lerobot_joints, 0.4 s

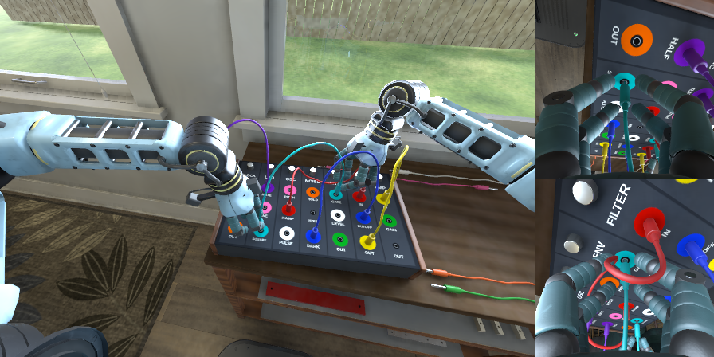R joints 86 32 -84 76 -80 89 14, 532 -120 116, -12 22 -97, -87 -50 -1, 19, tips 19 -18 131, 19 18 131, -19 18 131, -19 -18 131. L joints 100 52 -100 129 -87 70 91, 377 94 116, 7 -25 -97, 96 26 0, 19, tips 19 18 131, 19 -18 131, -19 -14 132, -19 16 132. Torso joints 601. Base. Camera 131 14 539, 66 12 -75, 18 -98 0
{"right_j1.pos": 86.1, "right_j2.pos": 32.2, "right_j3.pos": -83.7, "right_j4.pos": 75.9, "right_j5.pos": -80.0, "right_j6.pos": 89.4, "right_j7.pos": 13.7, "right_grip.pos": 17, "right_thumb_x.pos": 18.6, "right_thumb_y.pos": -17.9, "right_thumb_z.pos": 131.2, "right_index_x.pos": 18.6, "right_index_y.pos": 17.5, "right_index_z.pos": 131.3, "right_middle_x.pos": -18.6, "right_middle_y.pos": 17.8, "right_middle_z.pos": 131.3, "right_ring_x.pos": -18.6, "right_ring_y.pos": -17.8, "right_ring_z.pos": 131.2, "left_j1.pos": 100.3, "left_j2.pos": 52.1, "left_j3.pos": -100.2, "left_j4.pos": 128.9, "left_j5.pos": -86.9, "left_j6.pos": 69.7, "left_j7.pos": 91.4, "left_grip.pos": 17, "left_thumb_x.pos": 18.6, "left_thumb_y.pos": 17.9, "left_thumb_z.pos": 131.0, "left_index_x.pos": 18.6, "left_index_y.pos": -17.5, "left_index_z.pos": 131.0, "left_middle_x.pos": -18.6, "left_middle_y.pos": -14.3, "left_middle_z.pos": 131.9, "left_ring_x.pos": -18.6, "left_ring_y.pos": 15.8, "left_ring_z.pos": 132.4, "t1.pos": 600.7, "forward.pos": 0.0, "left.pos": 0.0, "turn_left.pos": 0.0}

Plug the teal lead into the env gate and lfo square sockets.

{"right_j1.pos": 86.1, "right_j2.pos": 32.1, "right_j3.pos": -83.7, "right_j4.pos": 75.9, "right_j5.pos": -80.0, "right_j6.pos": 89.4, "right_j7.pos": 13.7, "right_grip.pos": 11, "right_thumb_x.pos": 18.6, "right_thumb_y.pos": -12.9, "right_thumb_z.pos": 131.2, "right_index_x.pos": 18.6, "right_index_y.pos": 11.6, "right_index_z.pos": 131.3, "right_middle_x.pos": -18.6, "right_middle_y.pos": 11.5, "right_middle_z.pos": 131.3, "right_ring_x.pos": -18.6, "right_ring_y.pos": -12.6, "right_ring_z.pos": 131.2, "left_j1.pos": 100.3, "left_j2.pos": 52.1, "left_j3.pos": -100.2, "left_j4.pos": 128.9, "left_j5.pos": -87.0, "left_j6.pos": 69.6, "left_j7.pos": 91.5, "left_grip.pos": 12, "left_thumb_x.pos": 18.6, "left_thumb_y.pos": 12.9, "left_thumb_z.pos": 131.0, "left_index_x.pos": 18.6, "left_index_y.pos": -12.5, "left_index_z.pos": 131.0, "left_middle_x.pos": -18.6, "left_middle_y.pos": -13.1, "left_middle_z.pos": 131.1, "left_ring_x.pos": -18.6, "left_ring_y.pos": 12.5, "left_ring_z.pos": 131.5, "t1.pos": 600.7, "forward.pos": 0.0, "left.pos": -0.2, "turn_left.pos": 0.0}
